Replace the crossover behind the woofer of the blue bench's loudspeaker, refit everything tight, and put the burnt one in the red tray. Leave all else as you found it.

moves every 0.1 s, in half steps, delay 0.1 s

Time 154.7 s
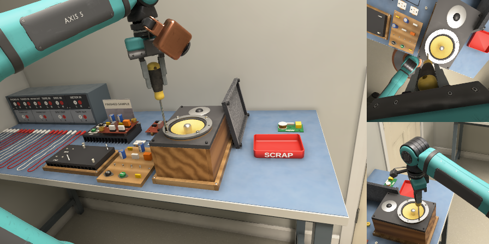C524 R476546416500600501589500545032

R500504498500338500500
R500504498500336500500
R500504498500336500500
R500502498500366500500
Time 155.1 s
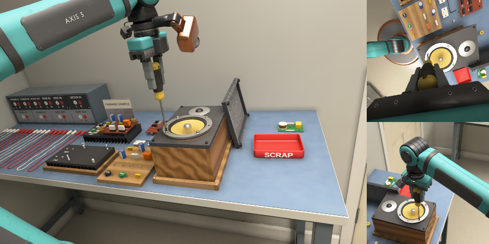C524 R476546416500600500528500596032

R500502498500410500500
hold
hold
hold
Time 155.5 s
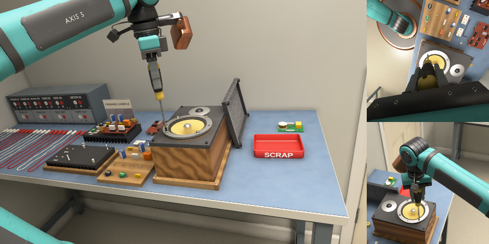C524 R476546416500600500481500598032

hold
hold
R500502498500492500500
R500502498500454500500
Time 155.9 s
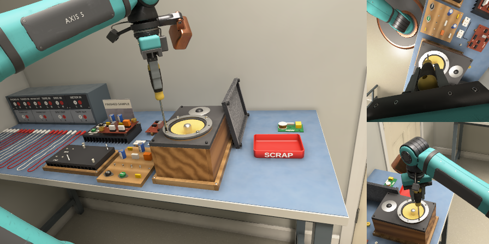C524 R476546416500600500478500598032

R500504498500410500500
R500504498500372500500
R500504498498350500500
R500504498498342500500
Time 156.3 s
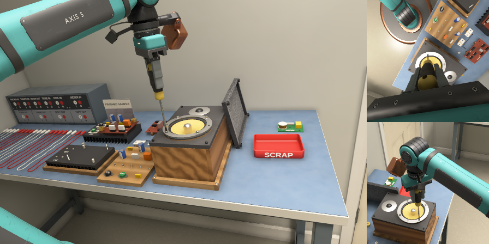C524 R476546416500600500448500585032

R502504498498340500500
R502504498498340500500
R502504498498338502500
R502504498498338500500
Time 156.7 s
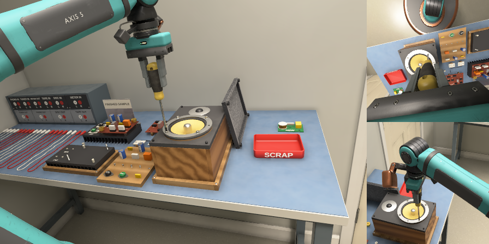C524 R476546416500600500402500521032

R502504498498338500500
R502504498500338500500
R502504498500338500500
R502504500498338500500
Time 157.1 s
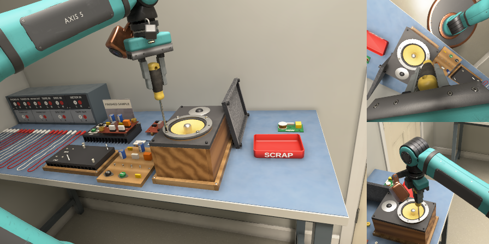C524 R476546416500600500424500435032

R500504500498338500500
R500500500498356500500
R500494498500398500500
R500490498500458500500
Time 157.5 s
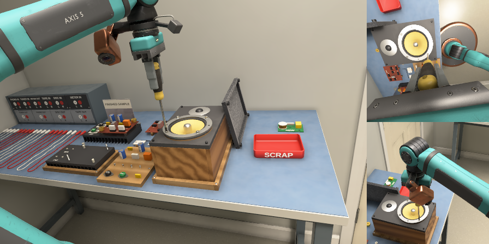C524 R476546416500600500486500401032

R500490498500534500500
R500490498500594498500
R500494498500634500500
R500496498500652500500
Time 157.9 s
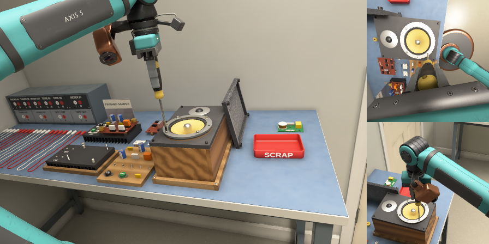C524 R476545416501600500481500402032

R500498498500658500500
R500498498500660500500
R500498498500660500500
R498498498502660500500
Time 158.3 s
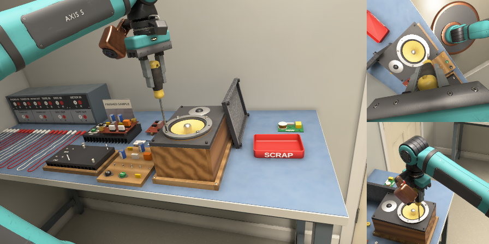C524 R476545416500600499416499445032

R498498498500660498500
R498498498500660498500
R500498498500662498500
R500498500500662498500
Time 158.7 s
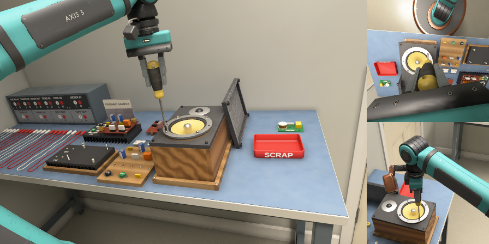C524 R476545416500600499403500524032

R500498500500662498500
R500498500500660500500
R500498498500660500500
R500498498500660498500
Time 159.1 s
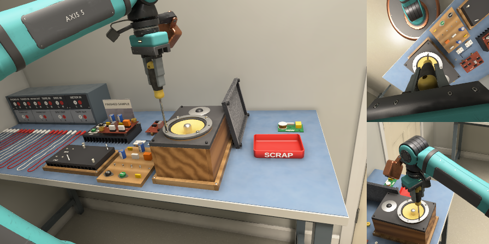C524 R476545416499600499443500582032

R500498498500662498500
R500498498500662498500
R498498498500662500500
R498498498500662500500
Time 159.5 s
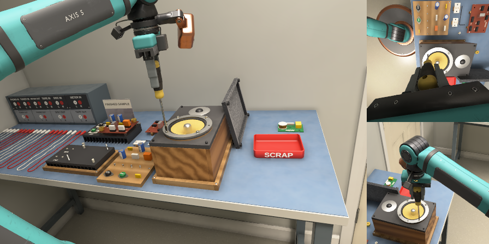C524 R477545416500600500522500598032

R500498498500662500500
R500498498500662500500
R500500498500648500500
R500506500500606500500
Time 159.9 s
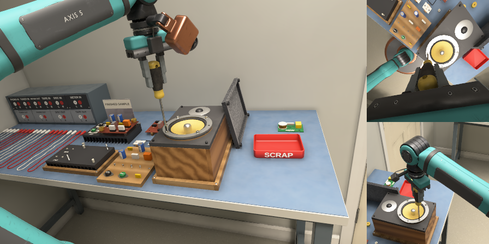C524 R476545416500600501587499549032

R500510500
hold
R500506498
R500504498500504500500
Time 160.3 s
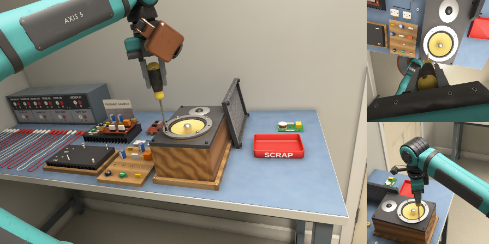C524 R476546416500600501600500506032

hold
hold
hold
R500504498498452500500
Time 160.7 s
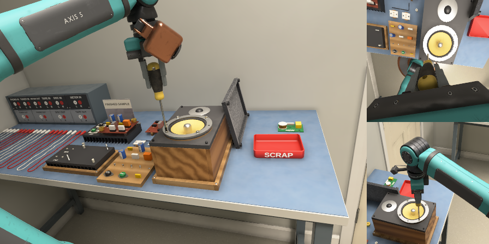C524 R476546416500600501600500504032

R500504498498406500500
R500504498498364500500
R500504498498348500500
R500504498500340500500
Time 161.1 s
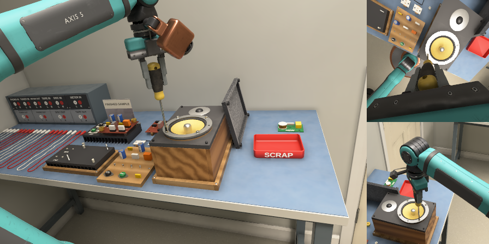C524 R476546416500600501589500546032

R500504498500338500500
R500504498500336500500
R500504498500336500500
R500504498500336500500
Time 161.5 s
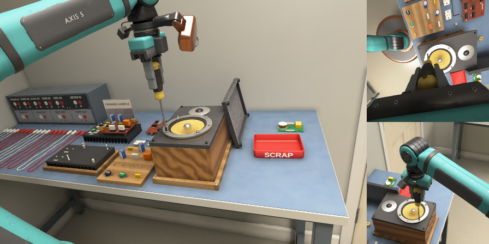C524 R476546416500600500528500596032

R500504498500336500500
R500504498498336500500
R500504498498336500500
R502504498498336500500
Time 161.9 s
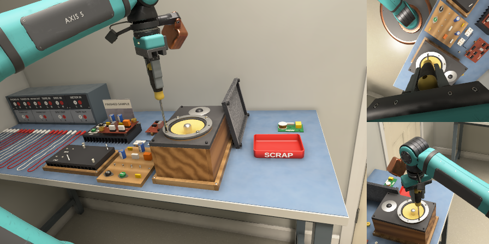C524 R476546416500600500448500585032

R502504498500336502500
R502504498500336502500
R502504498500338500500
R500504498500338500500
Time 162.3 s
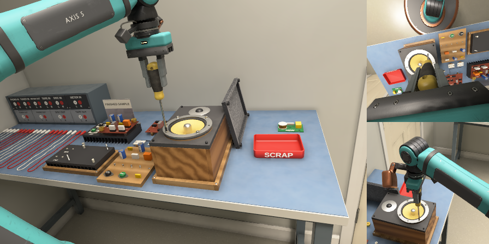C524 R476546416500600500402500519032

R500504498500336500500
R500504498498336500500
R502504498498336500500
R502504498498336500500
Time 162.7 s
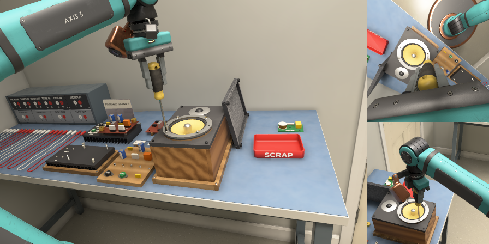C524 R476546416500600500419500441032

R502504498498336500500
R500502500498342500500
R500498500498378500500
R500492500498428500500
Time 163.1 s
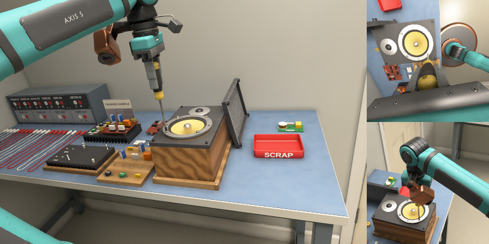C524 R476546416500600500488500401032

R500490498500504500500
R500490498500572500500
R500492498500622498500
R500496498500646500500
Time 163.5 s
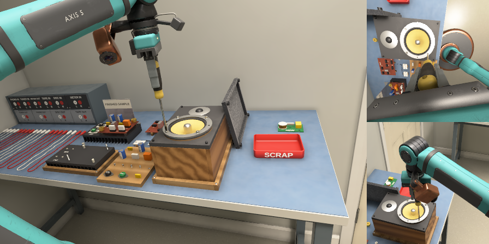C524 R476545416500600499488500401032

R500498498500656500500
R500498498502660500500
R500498498502660498500
R500498498500660498500
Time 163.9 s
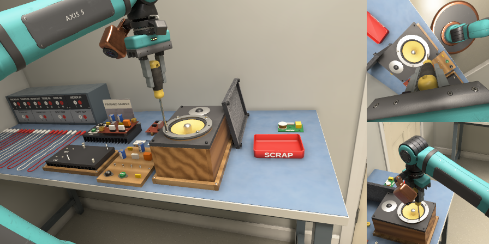C524 R477545416500600499421499438032

R498498498500660498500
R498498498500662500500
R498498498502662500500
R500496498502662498500
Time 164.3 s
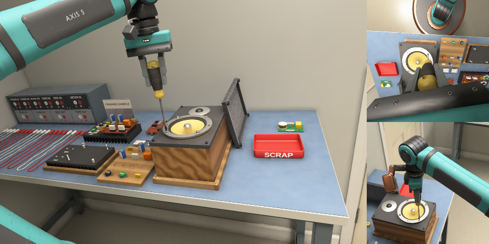C524 R476545416500600499401500516032

R500498498500662498500
R500498498500662498500
R500498498500662500500
R500498498500660500500
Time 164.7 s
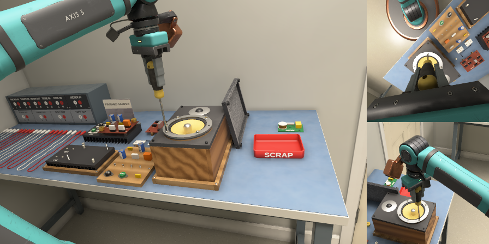C524 R476545416500600500454500589032

R500498498500660500500
R500498498500660500500
R500498498498662498500
R498498498498662500500
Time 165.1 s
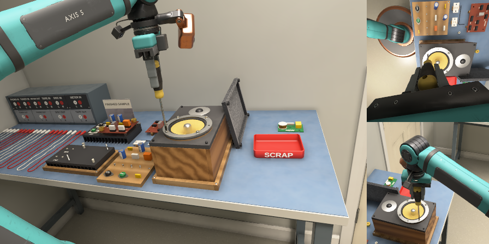C524 R476545416499600501534500594032

R498498500498662500500
R500498500500662500500
R500498500500658500500
R500502498500624500500
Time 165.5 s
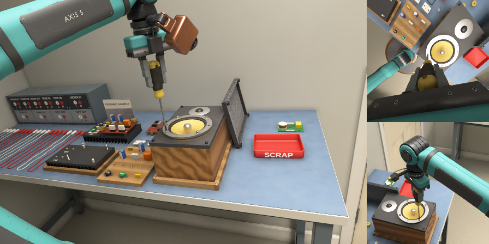C524 R476545416500600500588500548032

R500510498500578500500
R500510498500538500500
hold
R500504498
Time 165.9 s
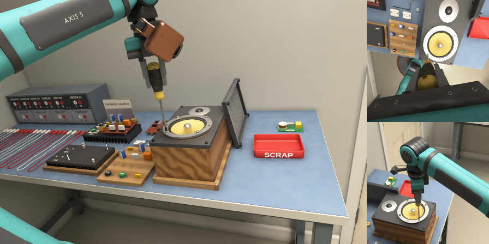C524 R476546416500600501600500505032

hold
hold
R500504500498454500500
R500504500498406500500
R500504500498366500500
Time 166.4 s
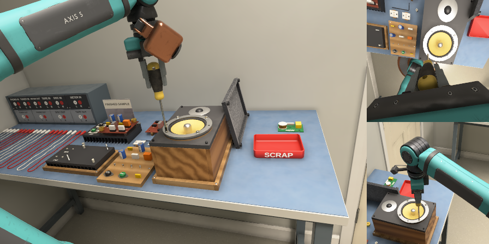C524 R476546416500600501599500512032

R500504498500346500500
R500504498500340500500
R500504496500338500500
R500504498500336500500
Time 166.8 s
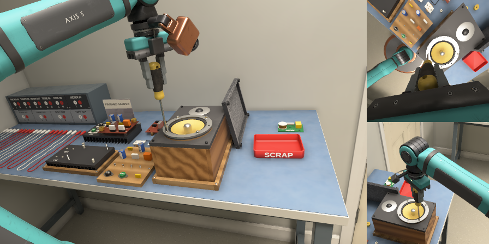C524 R476546416500600500572500570032

R500504498500336500500
R500504498500336500500
R500504498500336500500
R500504498500336500500
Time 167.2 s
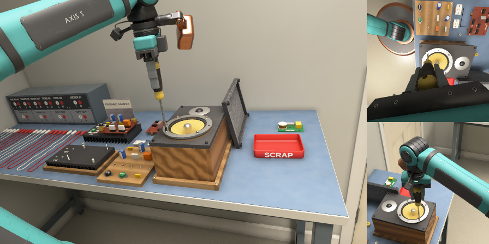C524 R476546416500600500497500600032

R500504498500336500500
R502504498498336502500
R502504498498336502500
R502504498498336502500
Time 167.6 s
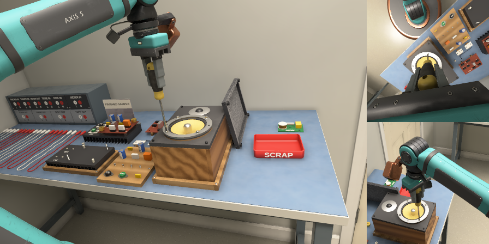C524 R476546416500600500425500566032

R500504498500336500500
R500504498500336500500
R500504498500336500500
R502504498498336500500
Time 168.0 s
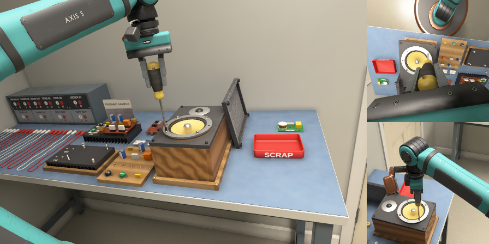C524 R476546416500600500401500489032

R502504498498336500500
R502504498498336500500
R502504498498336500500
R500502498498342500500
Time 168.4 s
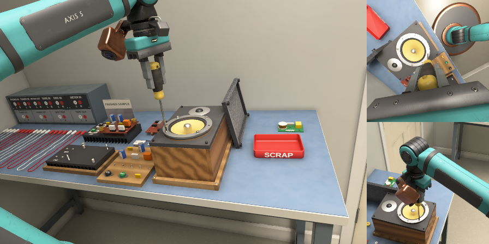C524 R476546416500600500450500413032

R500498500498378500500
R500492500498428500500
R500490498498504500500
R500490498500572500500
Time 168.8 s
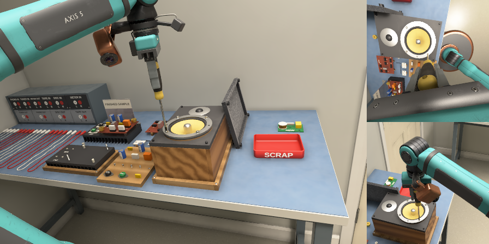C524 R476546416500600500505500400032

R500492498500622500500
R500496498500646498500
R500498498500656500500
R500498498502660498500
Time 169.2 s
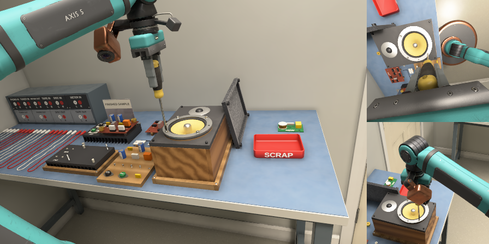C524 R476545416500600499453499412032

R500498498502660500500
R500498498502662498500
R498498498500662500500
R498498498500662500500
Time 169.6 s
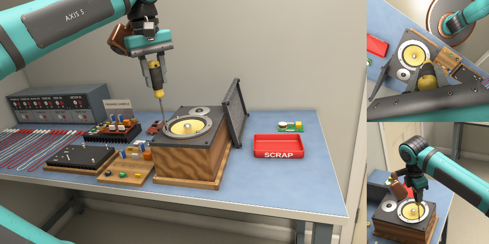C524 R477545416500600499403500475032

R498498498500660500500
R500498498500660498500
R500498498500660498500
R500498498500662498500
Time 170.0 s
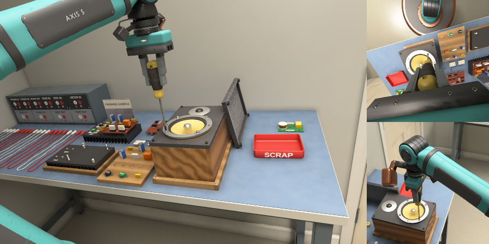C524 R476545416499600499411499545032

R500498498500662498500
R500496498500662498500
R500496500500662500500
R500498500500662500500
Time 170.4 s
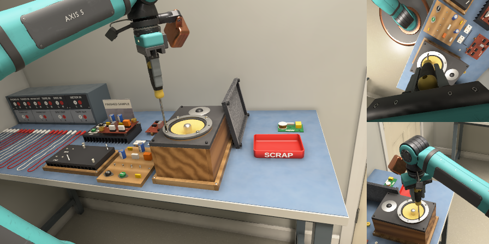C524 R476545416500600500483500599032

R500498500500662500500
R500498498498660500500
R498498498498660500500
R498498498500660500500
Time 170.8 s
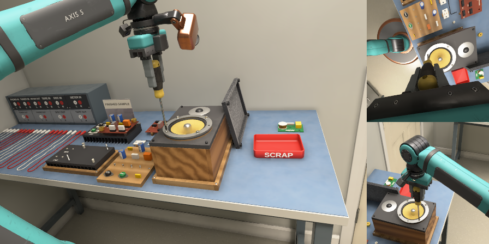C524 R477545416500600501553500585032

R500498498500658500500
R500504498500626500500
R500510498
hold
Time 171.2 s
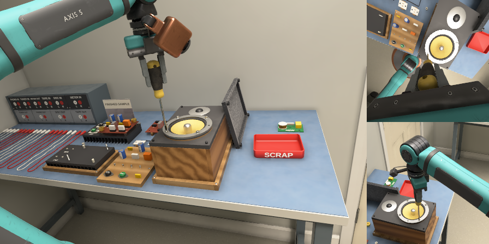C524 R476545416500600501599500515032

R500508498500514500500
R500504498
hold
hold
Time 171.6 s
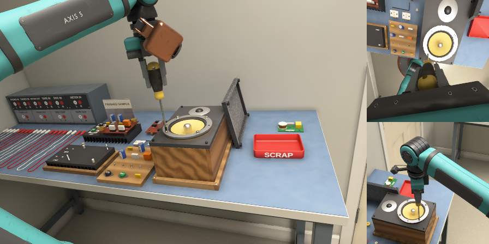C524 R476546416500600501600500505032

hold
R500504500498454500500
R500504500498408500500
R500504500498366500500
R500504498500346500500
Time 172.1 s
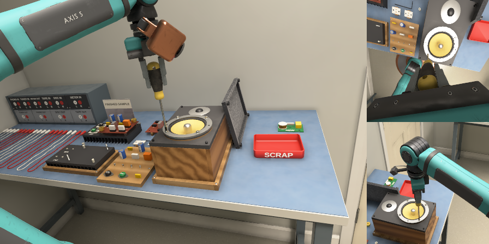C524 R476546416500600501598500519032

R500504498500340500500
R500504498500336500500
R500504498500336500500
R500504498500336500500
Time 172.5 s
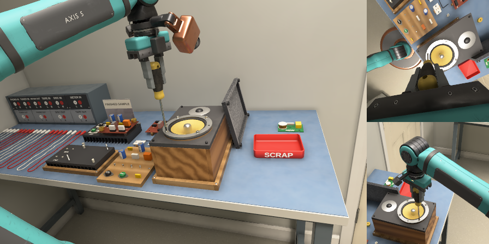C524 R476546416500600500547500588032

R500504498500336500500
R500504498500336500500
R500504498500336500500
R500504498500336500500
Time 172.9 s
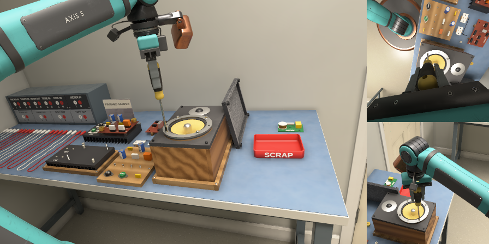C524 R476546416500600500467500594032

R502504498500336500500
R502504498500336500500
R502504498500336502500
R502504498498336500500
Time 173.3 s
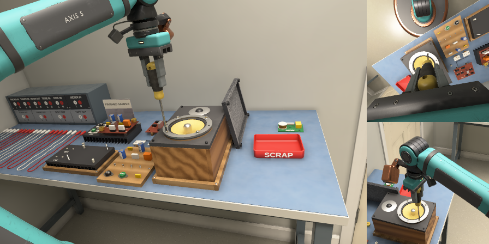C524 R476546416500600500413500549032

R500504498498336500500
R500504498498336500500
R500504498500336500500
R502504498498336500500
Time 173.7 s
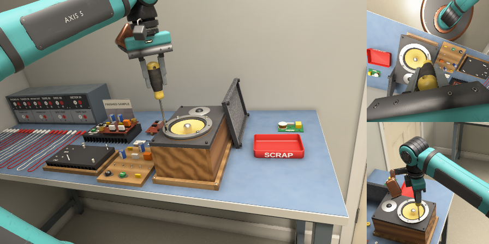C524 R476546416500600500405500469032

R502504498498336500500
R502504500498336500500
R502502500498342500500
R500498500498378500500
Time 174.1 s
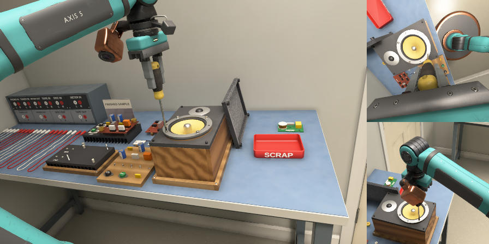C524 R476546416500600500459500409032

R500492500498428500500
R500490498500504500500
R500490498500572500500
R500492498500622500500
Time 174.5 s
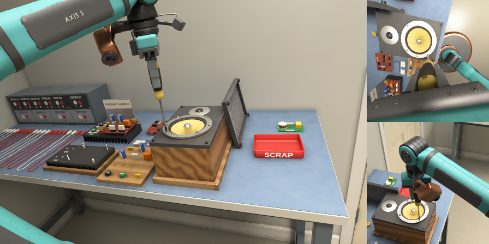C524 R476545416500600500502500400032

R500496498500646500500
R500498498500656500500
R500498498500660498500
R498498498500660498500
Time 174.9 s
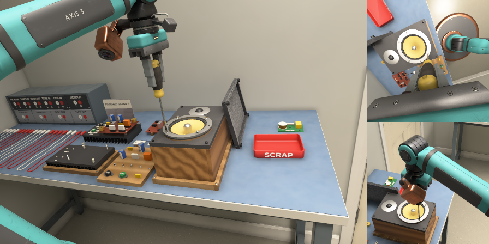C524 R477545416500600499444499417032

R498498498500660498500
R498498498502660498500
R500498498502662498500
R500498498502662498500
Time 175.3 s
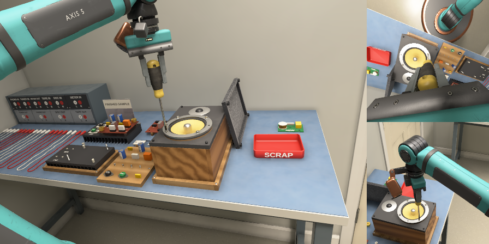C524 R476545416500600499400500495032

R500498498500662500500
R500498498500662500500
R500498498500662500500
R500498498500662498500
